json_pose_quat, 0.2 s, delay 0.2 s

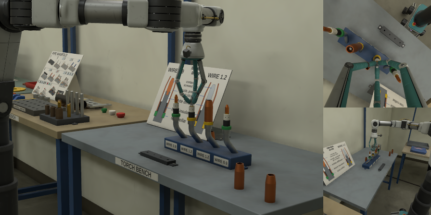R 570 -355 196, 0 0 -100, 6 100 0, 6, tips 0 -9 199, 8 4 199, -8 5 199. Base. Camera -818 -1569 482, 70 69 -17, 70 -71 1
{"arm": {"position": [0.570, -0.355, 0.196], "rotation": [0.001, 0.031, 1.000, 0.001], "gripper": 0.006, "thumb": [0.000, -0.009, 0.199], "index": [0.008, 0.004, 0.199], "middle": [-0.008, 0.005, 0.199]}, "base": [0.000, 0.000, 0.000]}

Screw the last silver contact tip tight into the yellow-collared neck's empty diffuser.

{"arm": {"position": [0.571, -0.355, 0.196], "rotation": [0.001, 0.398, 0.918, 0.001], "gripper": 0.000, "thumb": [0.000, -0.008, 0.198], "index": [0.006, 0.003, 0.198], "middle": [-0.007, 0.003, 0.198]}}
